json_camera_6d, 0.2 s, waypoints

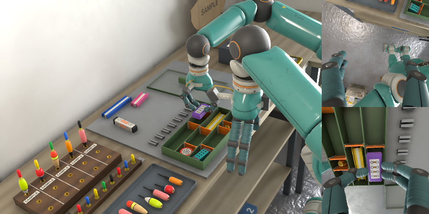R 132 10 1344, 9 82 57, -82 -26 52, 26, tips 0 -23 130, 12 20 130, -12 20 130. L 182 80 862, 9 82 56, 43 -54 72, 126, tips 0 75 145, 12 -74 147, -12 -74 147. Base. Camera 1626, -9 -82 -56
{"right": {"position": [0.132, 0.010, 1.344], "rotation": [-0.571, 0.509, -0.644, -0.816, -0.262, 0.516], "gripper": 0.026, "thumb": [0.000, -0.023, 0.130], "index": [0.012, 0.020, 0.130], "middle": [-0.012, 0.020, 0.130]}, "left": {"position": [0.182, 0.080, 0.862], "rotation": [-0.897, -0.176, 0.406, 0.433, -0.542, 0.720], "gripper": 0.126, "thumb": [0.000, 0.075, 0.145], "index": [0.012, -0.074, 0.147], "middle": [-0.012, -0.074, 0.147]}, "base": [0.000, 0.000, 0.000]}

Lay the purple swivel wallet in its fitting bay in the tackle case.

{"right": {"position": [0.130, 0.014, 1.345], "rotation": [-0.578, 0.503, -0.642, -0.811, -0.272, 0.518], "gripper": 0.011, "thumb": [0.000, -0.017, 0.127], "index": [0.012, 0.015, 0.128], "middle": [-0.012, 0.015, 0.128]}, "left": {"position": [0.183, 0.080, 0.862], "rotation": [-0.897, -0.176, 0.406, 0.433, -0.543, 0.720], "gripper": 0.126, "thumb": [0.000, 0.075, 0.145], "index": [0.012, -0.074, 0.147], "middle": [-0.012, -0.074, 0.147]}, "base": [0.000, 0.000, 0.000]}
